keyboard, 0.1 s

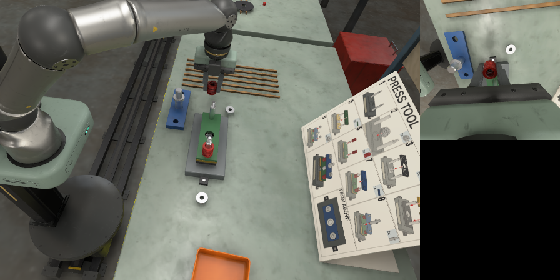R 57 535 615, 0 100 0, 100 0 -9, 29. Base. Camera 649, 7 79 61, 100 -9 0

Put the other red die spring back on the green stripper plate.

> d1 r12 s16 x28
